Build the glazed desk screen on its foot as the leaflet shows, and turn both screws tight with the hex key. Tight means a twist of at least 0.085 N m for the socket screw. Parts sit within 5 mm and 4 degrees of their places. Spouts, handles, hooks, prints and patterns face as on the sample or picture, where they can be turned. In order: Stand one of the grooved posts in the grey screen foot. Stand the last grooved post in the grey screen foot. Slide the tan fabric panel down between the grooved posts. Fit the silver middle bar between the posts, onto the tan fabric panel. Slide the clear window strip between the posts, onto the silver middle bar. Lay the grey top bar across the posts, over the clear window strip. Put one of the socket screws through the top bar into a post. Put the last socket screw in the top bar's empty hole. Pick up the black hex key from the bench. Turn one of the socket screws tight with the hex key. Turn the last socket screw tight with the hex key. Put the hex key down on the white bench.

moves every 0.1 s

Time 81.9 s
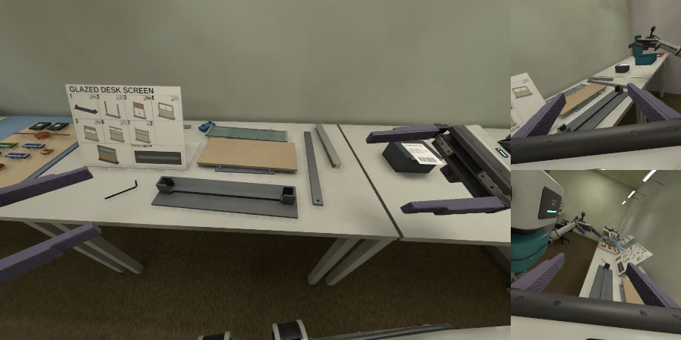C545 R555552304400507497496477597128e624583240 L431561296579507561561505421128e407608210 E493544

hold
R500498500 L500498500
R500493500e500493500 L500493500e500493500
R500486500e500486500 L500487500e501486499
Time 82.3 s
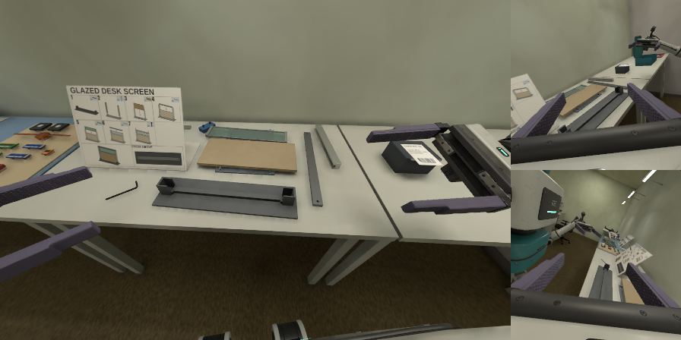C545 R555552304400507497496477597128e624584240 L431560296579507561561505421128e407609210 E493544

R500481500e500481500 L500481500e500481500
R500476500e501479501 L500476500e497479501
R500476500e501478501 L500476500e497479501
R500478500e501479501 L500478500e499480501
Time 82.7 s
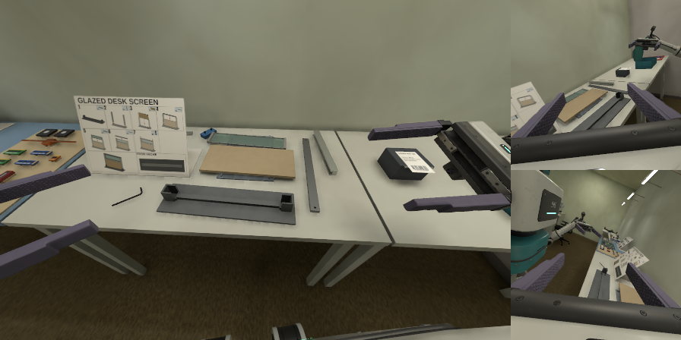C545 R555550304400507497496477597128e625583240 L431559296579507561561505421128e406609210 E493544

R500480500e500480500 L500480500e500480501
R500480500e500481500 L500480500e500480500
R500482500e499482499 L500482500e501481499
R500483500e499482499 L500482500e502481499
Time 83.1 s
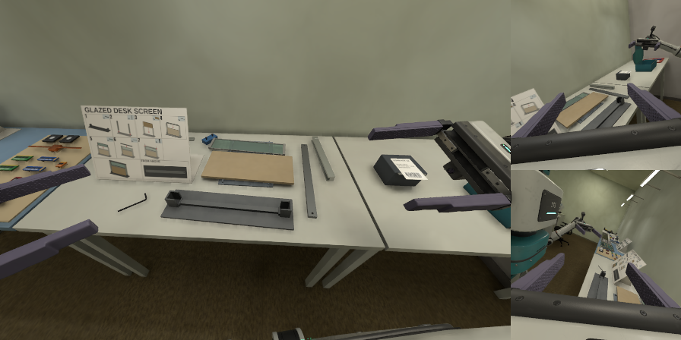C545 R555550304400507497496477597128e625583240 L431559296579507561561505421128e406609210 E493544

R500481500e500480500 L500481500e501480500
R500479500e500479500 L500480500e500480500
R500479500e500480500 L500479500e500480500
R500480500e500480500 L500480500e500480500
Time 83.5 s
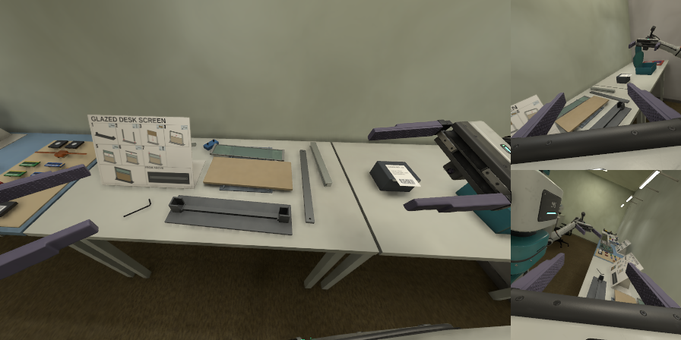C545 R555550304400507497496477597128e625583240 L431559296579507561561504421128e406609210 E493544

R500482500e500481499 L500482500e501481499
R500487500e498483498 L500487500e504482498
R500494500e498490498 L500493500e505489498
R500498500
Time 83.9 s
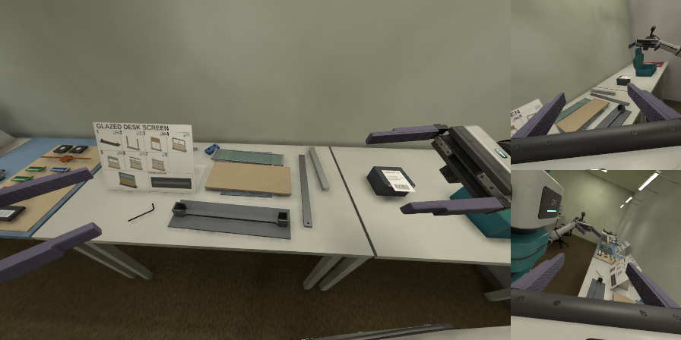C545 R555553304400507497496477597128e624583240 L431561296579507561561505421128e407608210 E493544

hold
hold
hold
R500500501500500500460 L499500500500500500460
R503501504499502499460 L495501503498498501460
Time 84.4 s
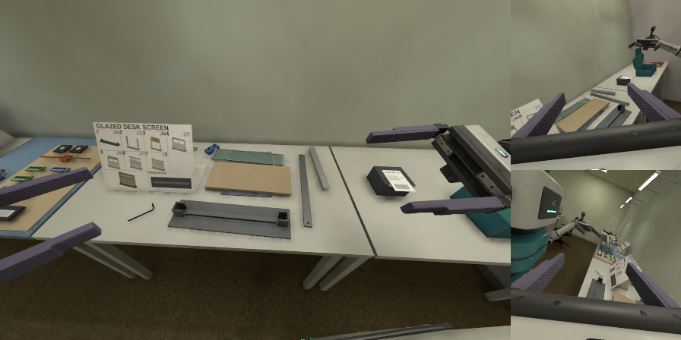C545 R555552304400507497496477597128e624583240 L431561296579507561561504421128e407608210 E493544

R506501509498505498460 L489503507497496502460
R510502516496508497500 L481507513494493503500
R513504522494512495500 L473510518491490504460
R515505525493514494460 L469511519490488505462
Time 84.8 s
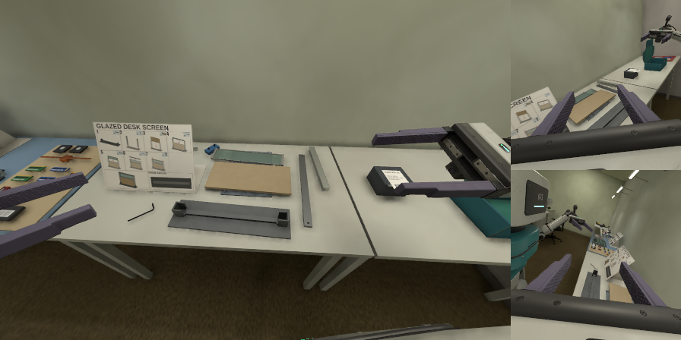C545 R559553309401510506504482598100e626581239 L424563300574514566567501426088e401605210 E493544

R515505524492515494461 L470511518489487505500
R514505522492515494500 L473510516489487505500
R512505520493515493500 L477509514489487505500
R511505519493515493500 L481508511489487506500
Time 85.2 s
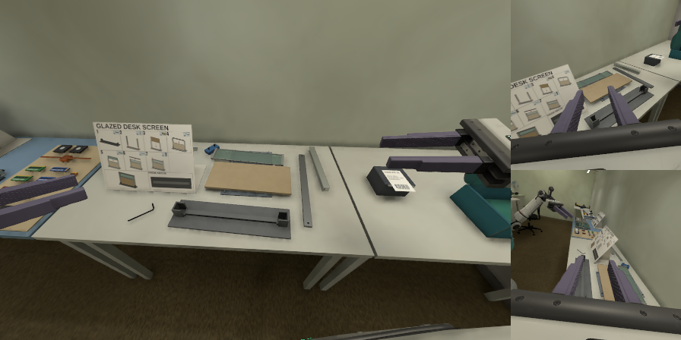C545 R566556321407523529528493596051e628577236 L410568308556533576581495442050e393599209 E493544

R511505517493515494500 L483507509489487506500
R511506515492515494500 L485507508489487505500
R510507513492515494500 L486506506489487505500
R509507512493515494500 L487506505488488506500
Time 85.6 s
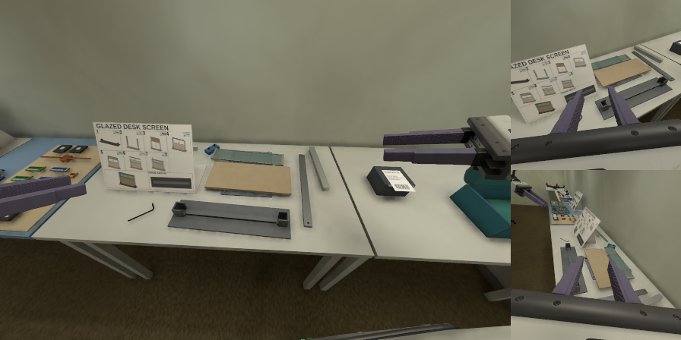C545 R571558328419536545549500587051e630573233 L403571312538551578591493460050e385592208 E493544

R508507510493514494500 L488506505488488506500
R507508509492514493500 L488505504489487505500
R507509508492515493500 L489504503490487505500
R507509507492515494500 L490504502490488505500
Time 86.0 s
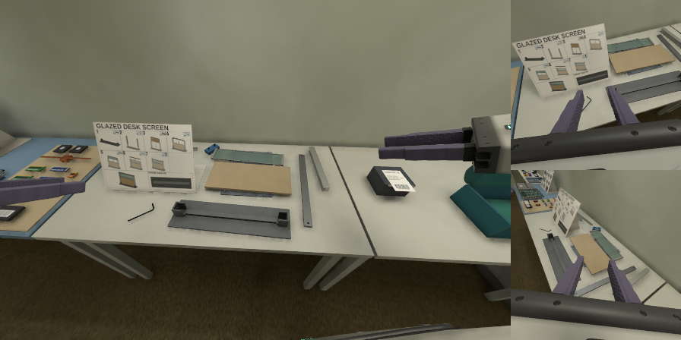C545 R574562332435550557567504574051e632568232 L398574314518566573598496479050e375580211 E493544

R508510507492515494500 L491503502490489505500
R508511507493515493500e506483501 L493503501493492503500
R507512506493515494500 L495502501496495502500
R506513505492515494500
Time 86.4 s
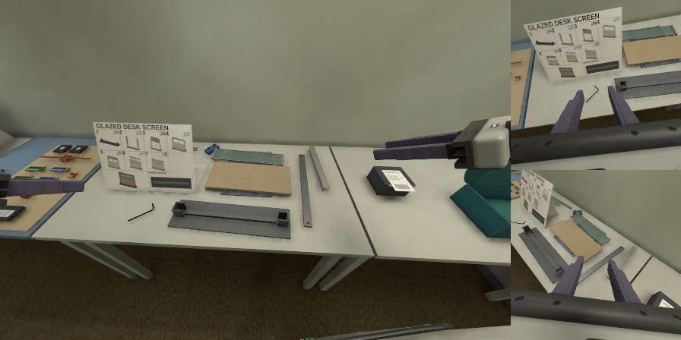C545 R577567335454562563583504556051e635562232 L395575314505575566600500492050e369569213 E493544

R507514505492515494500
R508515504493514494500 L500500500500500500500
R507514504494512494500
R505511503495509496500
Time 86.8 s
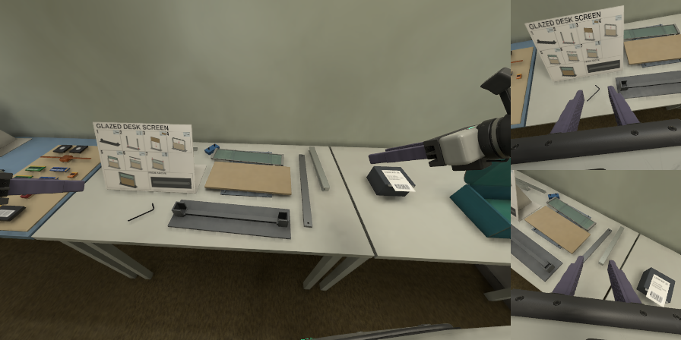C545 R580572337472572564592502539051e637554237 L395575314505575566600500493050e369568213 E493544

R503507502497506498500
R502504501499503499500
R501501500
hold
hold
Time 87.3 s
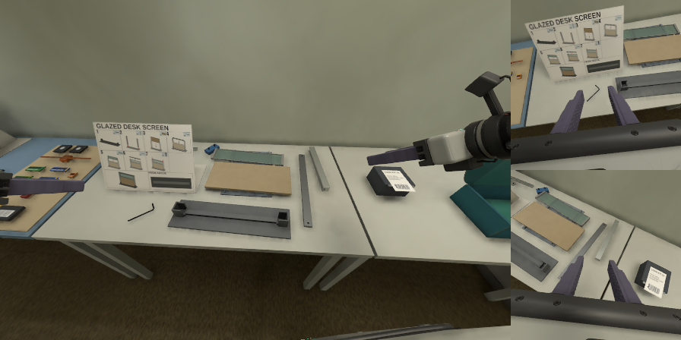C545 R582575337479575563595500531051e637551238 L395575314505575566600500493050e369568213 E493544

E500501
E500510
E500521
E500525
hold
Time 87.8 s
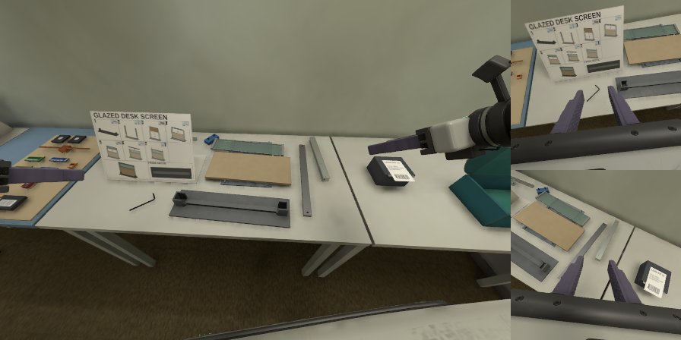C548 R581574338479575563595500532051e637550239 L395574315505575566600500493050e369567214 E493548

hold
hold
hold
hold
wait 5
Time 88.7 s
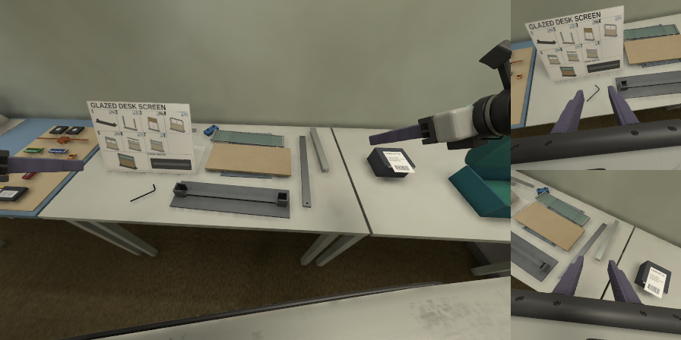C550 R581573338479575563595500532051e637549239 L395573315505575566600500493050e369566214 E493550

B502500504
B510500516
B520501533
R498501503 L499501501 B529501548
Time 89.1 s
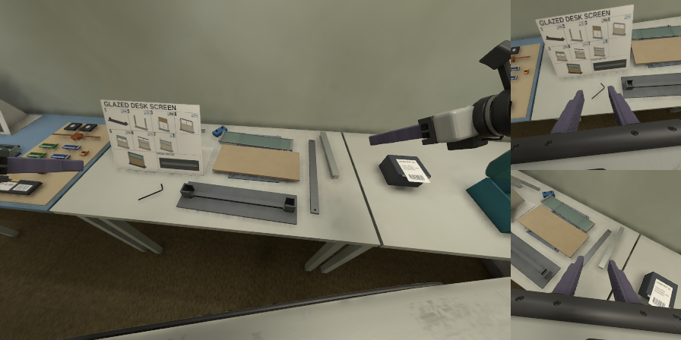C550 R581573339479574563595500532051e637550235 L395573315505575566600500493050e369566215 E493550

B535502558
L499501500 B538502564
B538502564
B534502558
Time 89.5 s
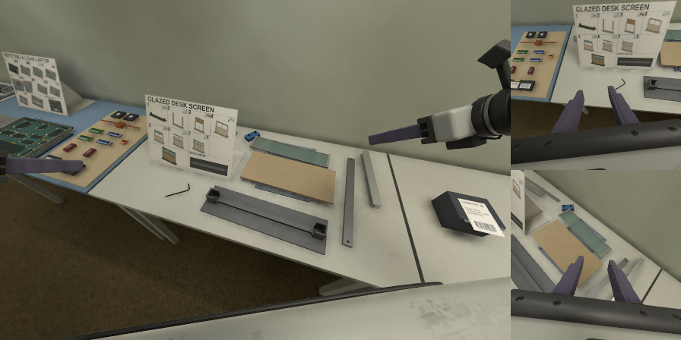C550 R581573339479575563595500532051e637549240 L395573315505575566600500493050e369567214 E493550

B528502548
R500499499500500500500 B520501535
L501499499 B510500518
R502500498
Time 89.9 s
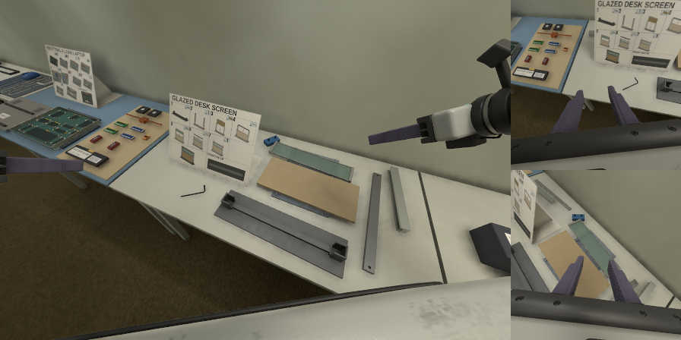C550 R581573339479575562595500531051e637548239 L395573315505575566600500493050e369567214 E493550

L502498499
L501499500
hold
hold
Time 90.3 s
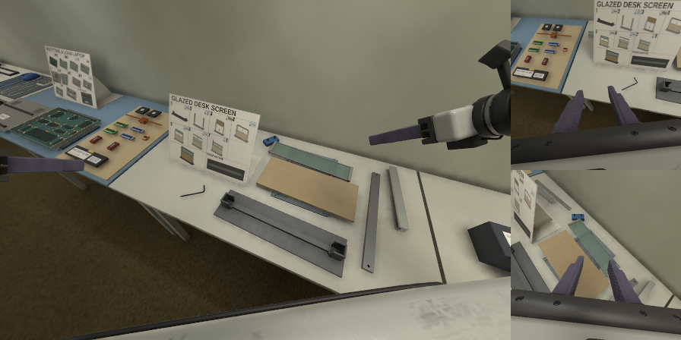C550 R581573339479575563595500532051e637549239 L395573315505575566600500493050e369566214 E493550

hold
hold
E490500
E466500
E438500
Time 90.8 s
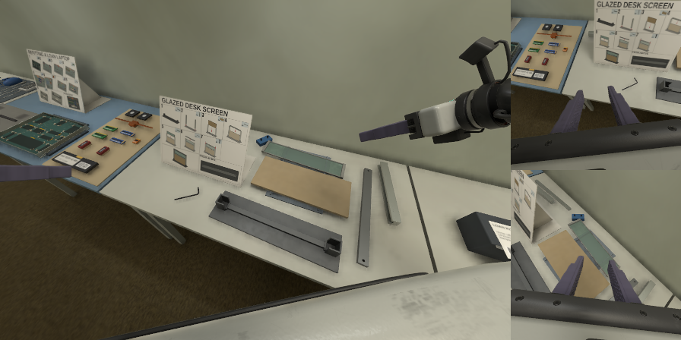C550 R573573345474575561592500539051e636549250 L389573307499575566600500501050e371566204 E488550

E423500
E430500
hold
hold
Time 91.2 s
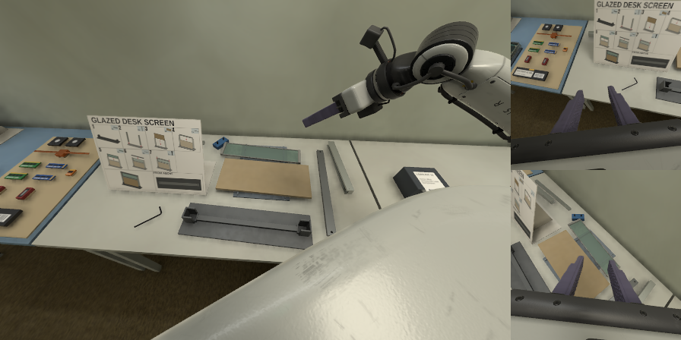C550 R540573360459575552578500562051e626549286 L373573274482575564596500527050e383566170 E473550

hold
hold
hold
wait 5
R505505501500502500497
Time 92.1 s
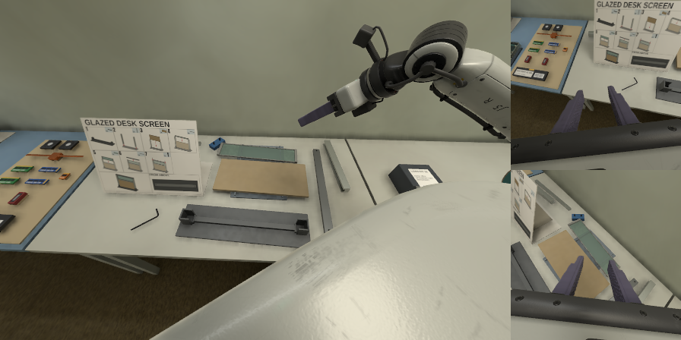C550 R538573361458575551577500563051e625549288 L372573273481575563596500529050e384566169 E472550

R511512503499504500500
R519521506498507499500
R527529509497510499500
R532535510496512499500
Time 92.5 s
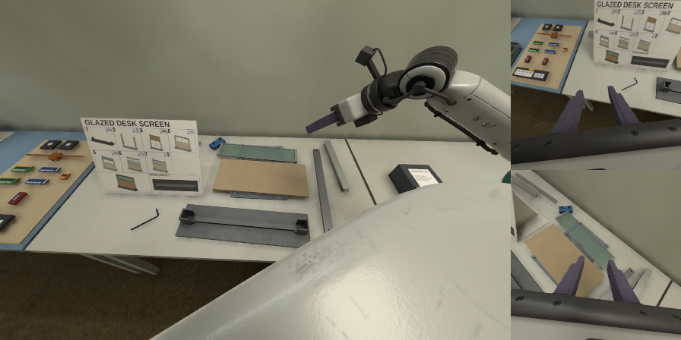C550 R548584364465577553585502553048e626555283 L372573273481575563596500529050e384566169 E472550

R535537510496513498500
R535538510497514498500e502509485
R535538510497514498500
R535538509496513498500
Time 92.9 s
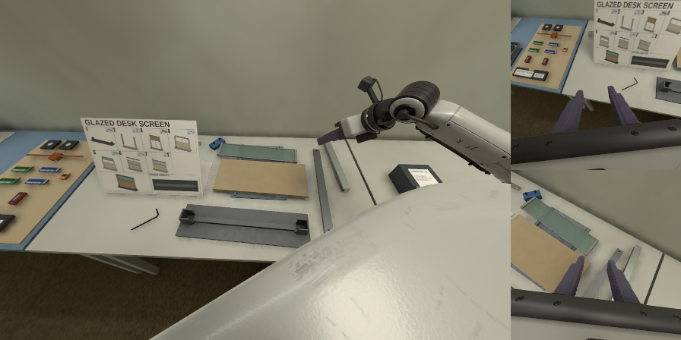C550 R564601368478581555594502534048e627560276 L372573273481575563596500529050e384566169 E472550

R535537510496513499500
R535538510497514499500
R535538509497513498500
R534537509496513498500e500498503
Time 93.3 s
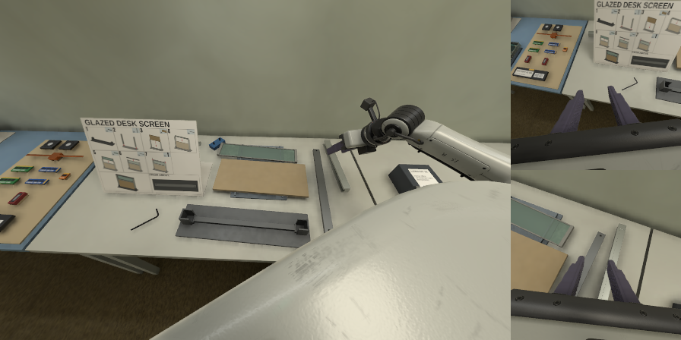C550 R579619372491584553599502515048e627563274 L372573273481575563596500529050e384566169 E472550

R532536510497513498500e500497506
R526534509498510499500e499498507
R518529509498507499500e498499509
R510520507e497500509
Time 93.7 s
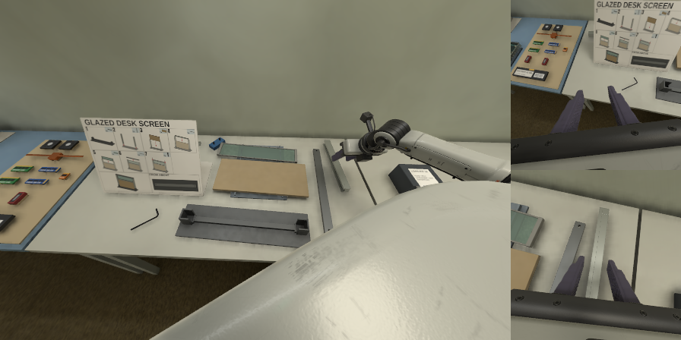C550 R589633376499587550600500501048e626561277 L372573273481575563596500529050e384566169 E472550

R504512505e499498505
R501506502
hold
hold
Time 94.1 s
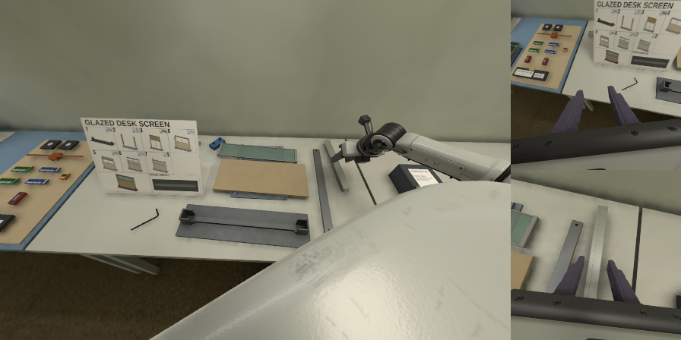C550 R590635377500586550600500501048e626561279 L372573273481575563596500529050e384566169 E472550

R499503501500501500500
R499508502
R500513505
R500516507500500501500
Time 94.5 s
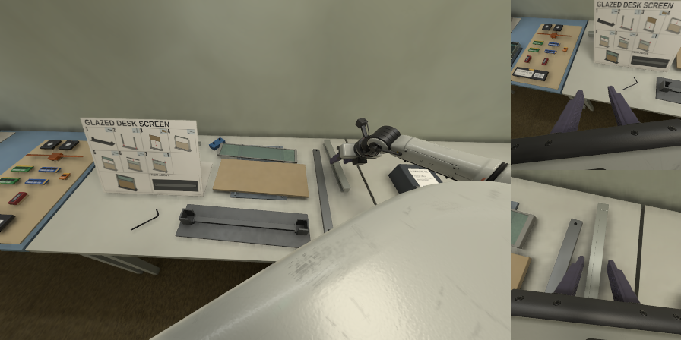C550 R590639379500587550600500500048e625561281 L372573273481575563596500529050e384566169 E472550

R499516508
R499514506
R500509504
R500505502
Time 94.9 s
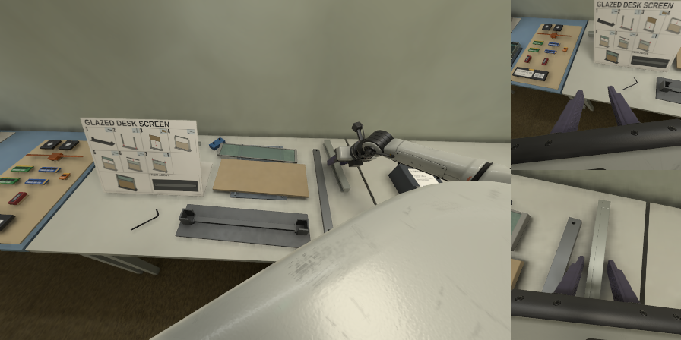C550 R590645381499587550600501500048e623563284 L372573273481575563596500529050e384566169 E472550

R500502501500501500500
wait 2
R500500499500500500460
R500500500500500500460
R500500500500500500460
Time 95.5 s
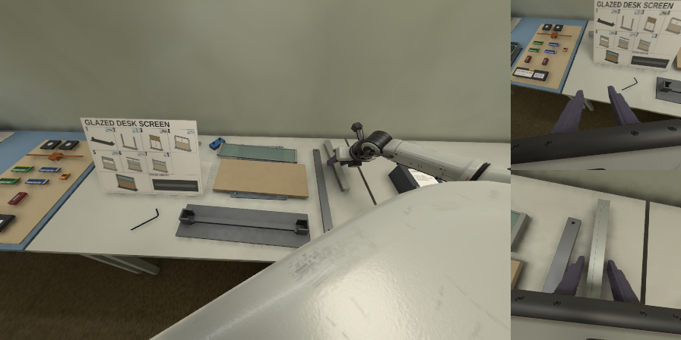C550 R589645381500587550600501499048e623563284 L372573273481575563596500529050e384566169 E472550

hold
R500500500500500500471
hold
hold
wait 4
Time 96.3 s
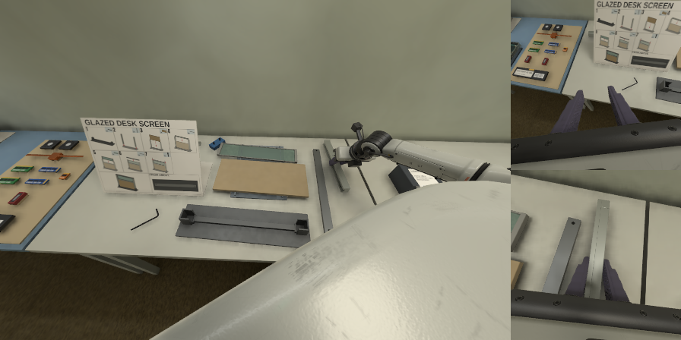C550 R589645381500587550600501499027e623563284 L372573273481575563596500529050e384566169 E472550

R500495500
R500488500
R499477500
R499469498
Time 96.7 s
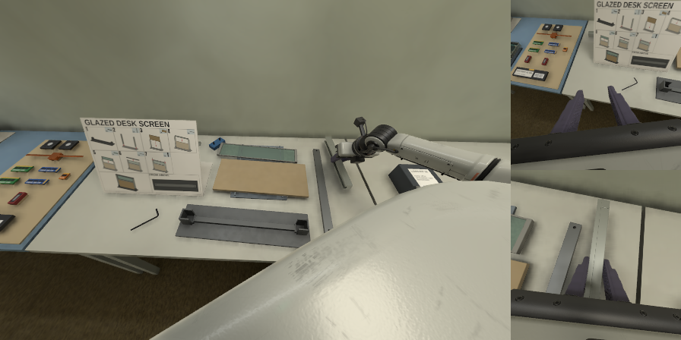C550 R589640381500587550600501499027e624561284 L372573273481575563596500529050e384566169 E472550

R499465497500499501500
R497466495501498502500
R491470491501496504500
R484475487501493507500 L501500500
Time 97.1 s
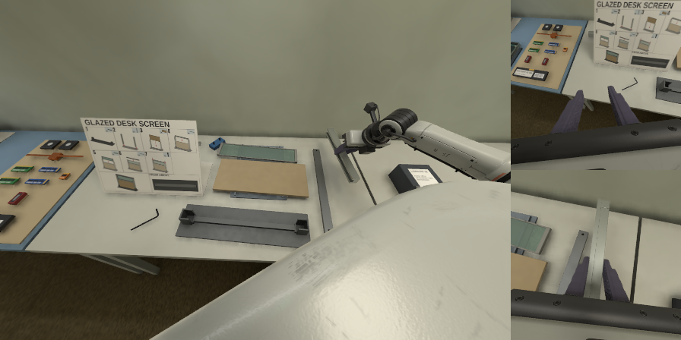C550 R587624378493586551600506504027e626561278 L372573273481575563596500529050e384566169 E472550

R478479483501490510500 L507499503500502499500
R475483479502488512500 L515498507500505497500
R473484478502487513500e500512476 L528496511499509495500
R473484478502487512500 L538494515499512494500
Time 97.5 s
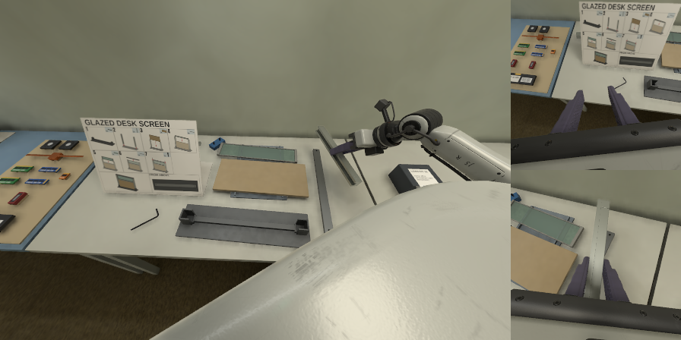C550 R575616369468581549595523523027e626567268 L382572277491576564598495519050e382562170 E472550

R476485481502489511500 L539494517500512494500
R479487483501490510500 L536494515500512494500
R481488484501491509500 L534494514500512493500e492474507
R482488485501492509500 L532494513500511493500e493498519
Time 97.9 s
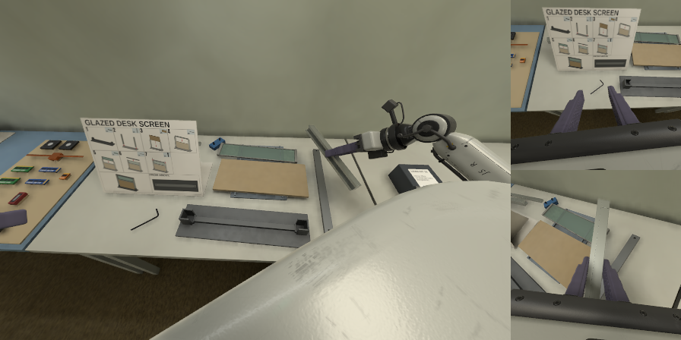C550 R566610361450574545586536537027e625571261 L397570283509577563599486502050e377549172 E472550

R482488485501492509500 L532494513500510494500
R482489484501491509500 L534495514500511494500
R479486481502489510500 L540494516500513493500
R476483478502488512500 L546492518499515492500
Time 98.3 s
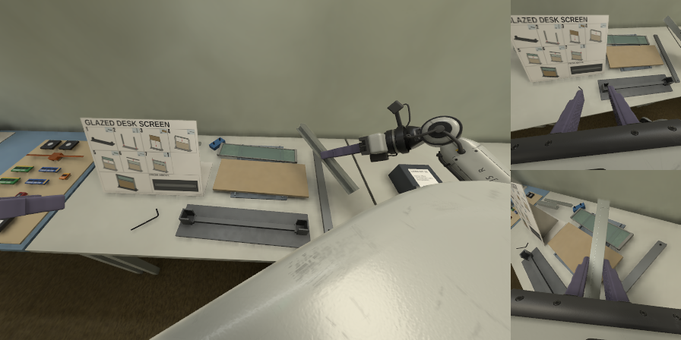C550 R557604353433564538573547550027e623575257 L414567290529575559596476484050e375558188 E472550

R474482476501487513500 L548491519499516492500
R474482476502487513500 L549491519500515492500
R474482475502487513500 L549491518500515492500
R474481475502486514500 L548491518499516492500
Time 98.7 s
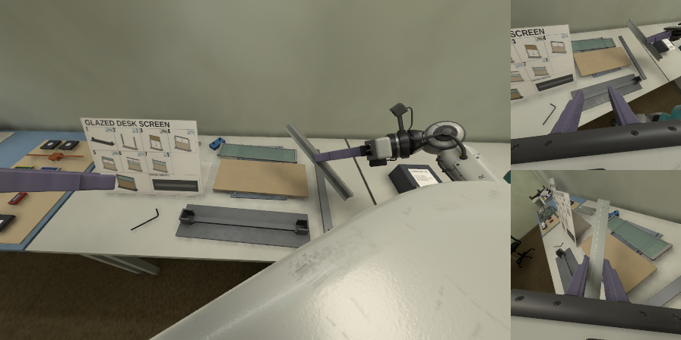C550 R545596342416548524551557564027e620580255 L436563298551571549586465462050e377564211 E472550

R475482475501486513500 L548491518499516491500
R476482475501487513500 L548491518500515491500
R476481475502487513500 L547490517500515492500
R476481474502487513500 L547490517500515492500
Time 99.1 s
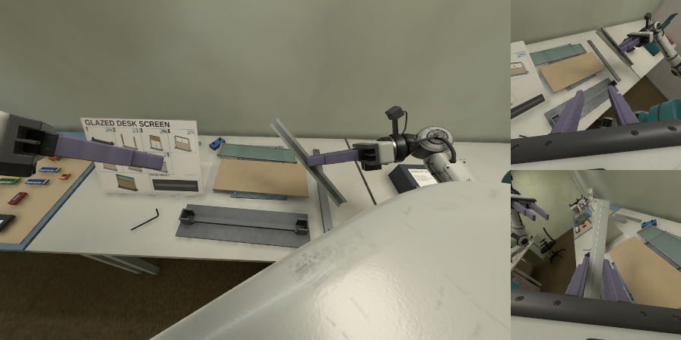C550 R534588331405529507524563574027e616585255 L457559306569564533569454444050e384566231 E472550

R477481474501487513500 L547490517500515491500
R477481475502487513500 L547490517499516491500
R477481475502487513500 L546490517499516492500e533501539
R478481475501487513500 L546490516500515492500
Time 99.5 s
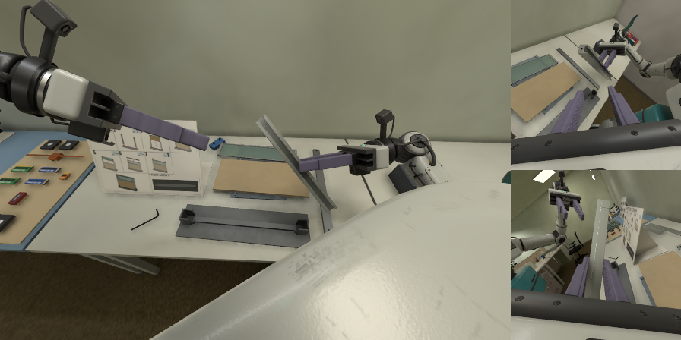C550 R524579319401510487496563578027e612591258 L478554313583555513546446430050e397566250 E472550

R480482476501488513500 L543491515500514492500
R482484477502489512500 L538491514500512492500
R486488483502491509500 L529493511500509494500
R491492489501494505500 L518496507500506497500
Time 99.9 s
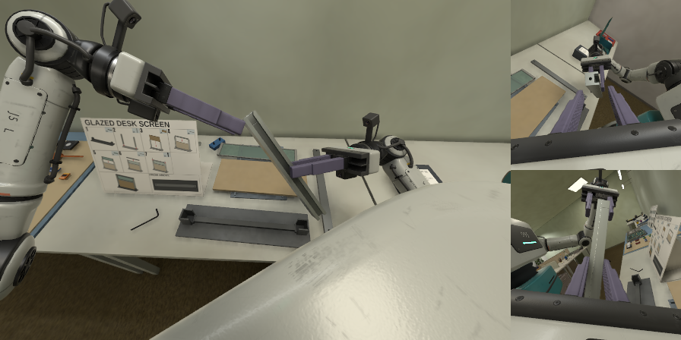C550 R517573311404495472475559577027e607595261 L493551319589546497528442424050e411563262 E472550

R496496495 L508498503
R499498499500500501500
hold
hold
R500500500
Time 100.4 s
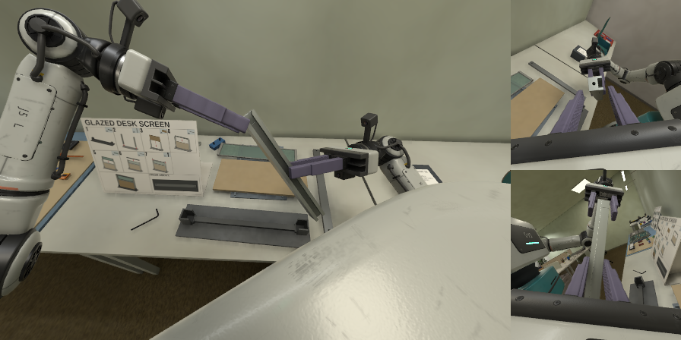C550 R516572310404494471473558577027e606596261 L495551319589546496527442423050e413562264 E472550

hold
L500500500
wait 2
L504502500
L508504499
L515507498501500499500
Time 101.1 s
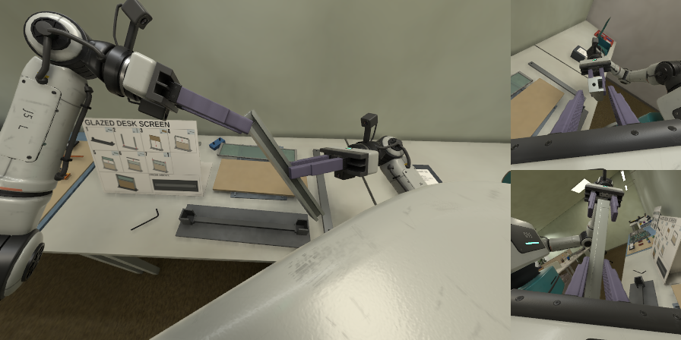C550 R516572310404494471473558577027e606596261 L496551319589546496527442423050e413563264 E472550

L520510498
L520510498
L517508499
L512506499
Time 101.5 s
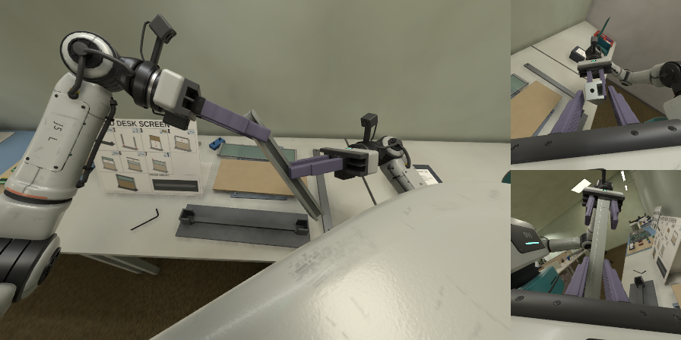C550 R516572310404494471473558577027e606596261 L505556318589545497527442423050e417566264 E472550

L506503499
L502501500
hold
L500501500500500500460
